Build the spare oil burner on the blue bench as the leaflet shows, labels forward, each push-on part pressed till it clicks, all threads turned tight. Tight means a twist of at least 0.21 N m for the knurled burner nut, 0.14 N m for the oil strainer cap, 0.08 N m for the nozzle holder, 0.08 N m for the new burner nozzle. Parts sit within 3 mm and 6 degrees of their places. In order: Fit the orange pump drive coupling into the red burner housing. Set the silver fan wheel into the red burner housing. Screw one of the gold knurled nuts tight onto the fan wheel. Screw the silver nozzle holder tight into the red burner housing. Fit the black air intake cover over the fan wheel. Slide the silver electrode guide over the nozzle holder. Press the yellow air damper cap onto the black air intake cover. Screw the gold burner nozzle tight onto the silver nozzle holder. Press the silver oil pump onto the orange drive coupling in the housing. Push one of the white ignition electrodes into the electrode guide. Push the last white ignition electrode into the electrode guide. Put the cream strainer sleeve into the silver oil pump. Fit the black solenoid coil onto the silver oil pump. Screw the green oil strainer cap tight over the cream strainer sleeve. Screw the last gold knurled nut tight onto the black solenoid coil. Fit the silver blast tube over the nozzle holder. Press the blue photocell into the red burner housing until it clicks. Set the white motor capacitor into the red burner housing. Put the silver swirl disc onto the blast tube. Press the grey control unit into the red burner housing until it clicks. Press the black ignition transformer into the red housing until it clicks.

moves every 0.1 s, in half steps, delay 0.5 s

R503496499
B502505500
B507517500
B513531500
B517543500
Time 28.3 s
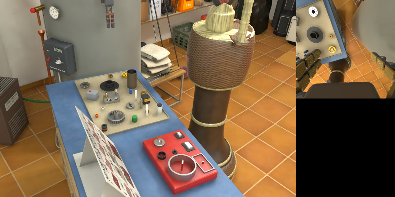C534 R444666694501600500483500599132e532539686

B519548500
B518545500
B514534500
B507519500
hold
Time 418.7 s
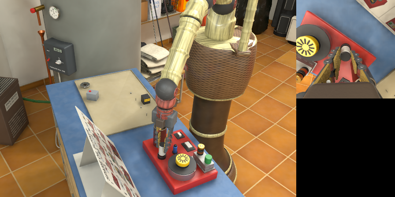C534 R521718485500600500411500545027e558583561

R501506503
hold
hold
R503500503500500500510
Re494506489
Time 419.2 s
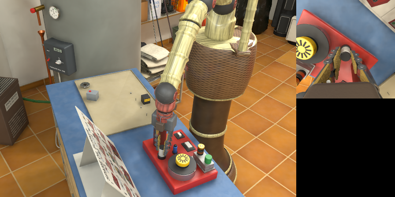C534 R521722485500600500411500545027e557587560

hold
hold
hold
R501494503
hold
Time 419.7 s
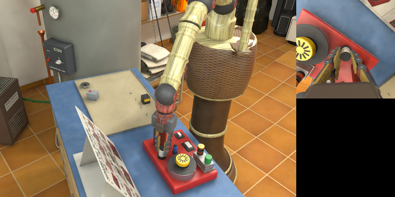C534 R521723485500600500411500545027e557588560

hold
hold
hold
R501478503
R501456503
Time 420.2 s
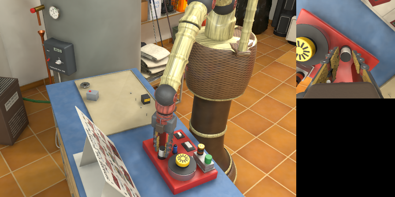C534 R521724485500600500411500545037e557587559

R502434501
R503426503
R501414503
R496410509500500500532
R481416529
R466434555500502500500
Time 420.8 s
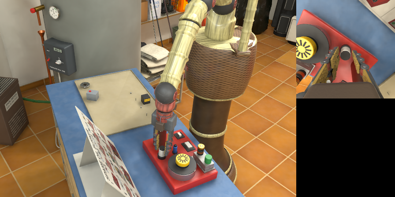C534 R521720485500600500411500545037e557584560

R450454576
R440470590503504499500
R436484594503504499500
R436492594502504501500
R437498593
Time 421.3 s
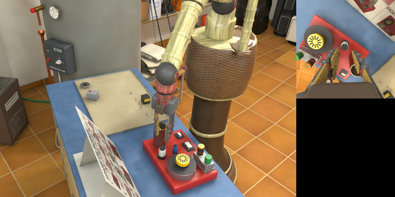C534 R519700487500600500411500545038e558570566

R438502595502504501500
R438506595
R435508596500504500500
R436510594500504500500
R436510594502504501500
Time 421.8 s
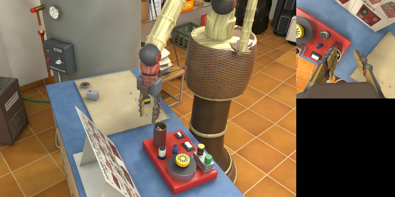C534 R504694508501600500412501548053e551559578

R438512595501504503500
R438514593501504503500
R438516593502504501500
R437516593502504501500
R436518594
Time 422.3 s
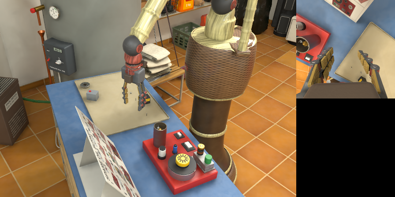C534 R487696532501600500414501551070e541557589

R436520594499504502500
R438520593
R438520593502504501500
R438522593502504501500
R437524591
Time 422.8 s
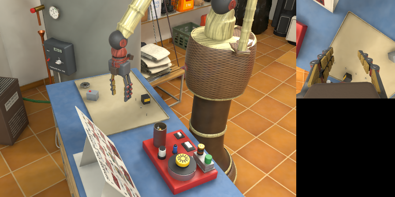C534 R470701555501600500415501553070e531558600

R437522591499504502500
R438524593501504503500
R438524593501504503500
R439526591501504503500
R439526591500504500500
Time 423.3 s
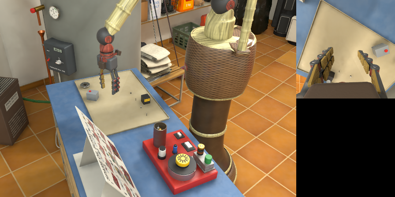C534 R453707578501600500417501556070e520563612

R439528591500504500500
R437528591501504503500
R439528591501504503500
R440530590501504503500
R443532589
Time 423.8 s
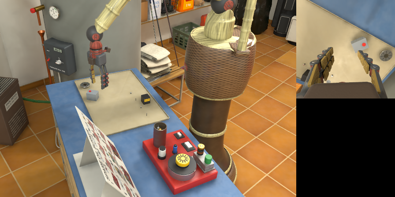C534 R436714601501600500419501559070e510572624

R447534579501502503500
R454534567
R473532543
R487528520
R499516506
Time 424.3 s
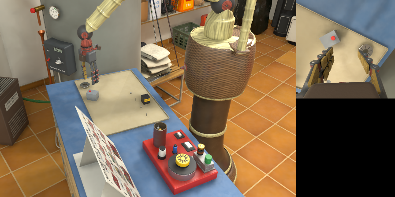C534 R420723624501600500421501561070e500585637

hold
hold
R503494499500502500500
hold
hold
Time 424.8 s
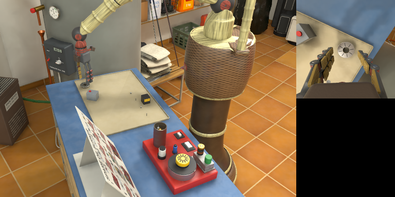C534 R409732638501600500422501562070e495599645

hold
hold
hold
R503496499
hold
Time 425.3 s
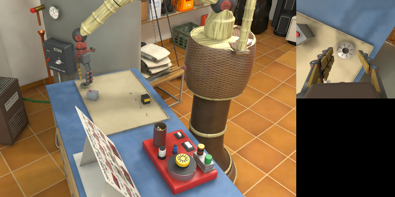C534 R409733638500600500422500563070e495600645

hold
hold
R504510502
R504524502
R504532502
R502524501
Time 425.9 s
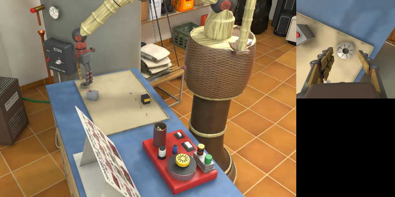C534 R409733638500600500422500563070e495600644

R502510501
R504500502
hold
R504496502500500500476
hold
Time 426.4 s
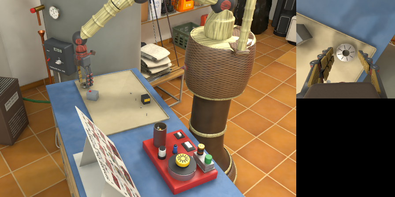C534 R409738638501600500422500563070e494604644

hold
hold
hold
Re494512499
hold
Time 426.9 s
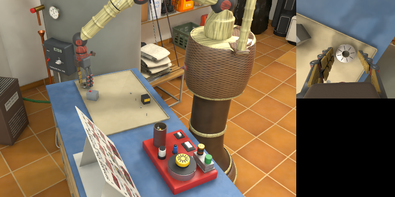C534 R409739638501600500422500563070e494606644

hold
hold
hold
hold
hold
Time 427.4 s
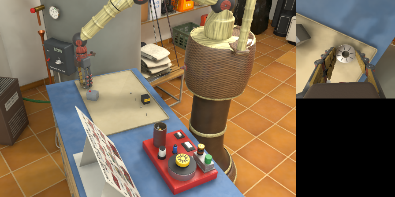C534 R409739638501600500422500563056e494606644

R504474502
R506452496
R518430479
R540430458
R555434438
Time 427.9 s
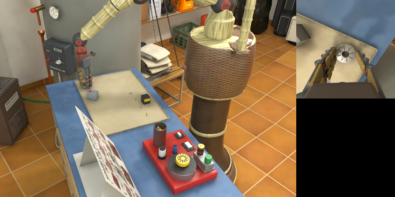C534 R409739638501600500422500563056e493605644

R563444425
R568456418
R568462416
R570464417
R570466417
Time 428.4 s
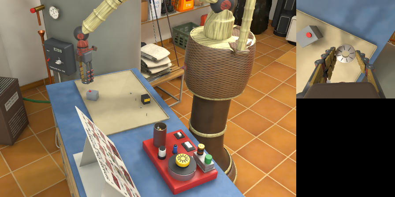C534 R414727633500600500422500563056e496593642

R572466418
R572470418
R570470417
R570472417
R570472417
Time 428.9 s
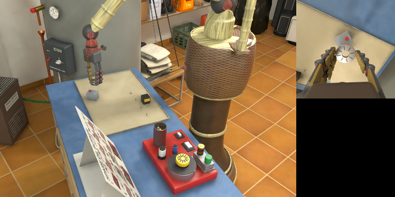C534 R431717611500600501422499563056e505576631

R572474418
R573474416
R571472415
R571474415
R570476417
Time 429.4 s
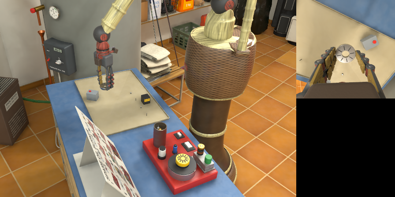C534 R449710590500600501422499563056e516565619

R572478418
R571476415
R573478416
R571478415
R571480415
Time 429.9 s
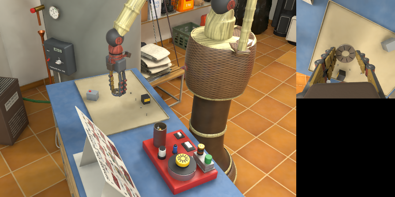C534 R467704568500600501422499563056e527558607

R571480415
R573482416
R573482416
R573484416
R573484416
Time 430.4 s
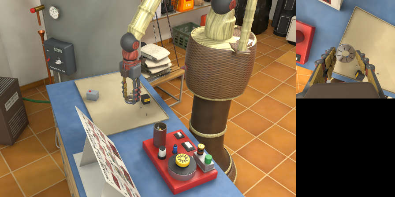C534 R485700546500600501422499563056e539554596

R570488417
R569494421
R557504433
R543512451
R525522476
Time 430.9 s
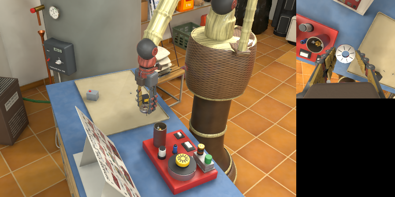C534 R504696523500600501422499563056e549554585

R512524492
R503516503
hold
hold
hold
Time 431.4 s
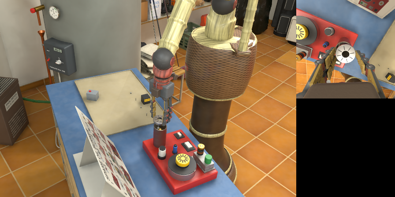C534 R518698506500600501422499563056e558558575

hold
hold
R500496504
hold
hold
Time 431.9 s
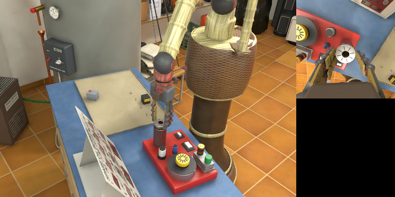C534 R519701505500600501422500563056e558561574

hold
R503502503
R503510503
R501514503
R501512503
R501506503
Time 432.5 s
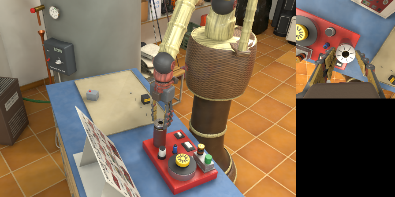C534 R518701506500600501422500563056e557561574

hold
hold
R503502503500500500510
R503502503500500500509
hold
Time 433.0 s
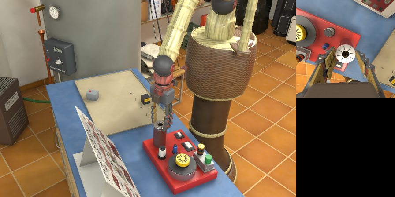C534 R518704506500600501422500563056e557563573

hold
hold
hold
hold
hold
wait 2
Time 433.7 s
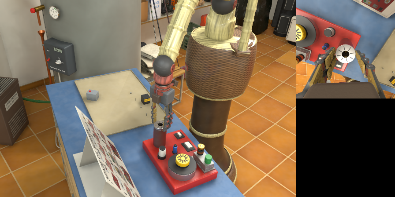C534 R518705506500600501422500563058e557563573

hold
R498476504
R493456510
R476448531500498500500
R458460558500494500500
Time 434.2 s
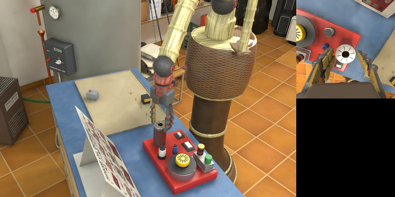C534 R519705506500600501422500563065e557563573

R437476575500492500500
R424488585500492500505
R423498589500490500500
R424502587500488500500
R427508589502488501500
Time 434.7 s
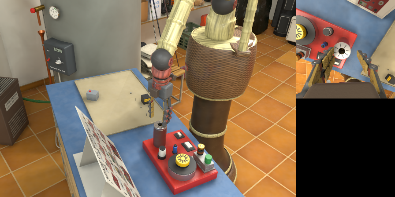C534 R515698509500600501422500562065e557558576

R426510588501490503500
R425512590501490503500
R425514590500490500500
R425516590500490500500
R426516588501490503500
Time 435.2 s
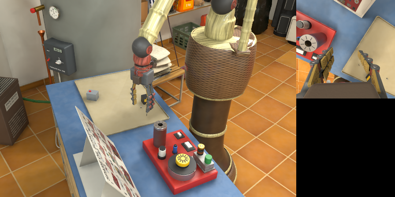C534 R496697530501600500416501555070e547554587

R426518586501490503500
R426518586501488503500
R426520588501488503500
R427522589502490501500
R426522586500490500500
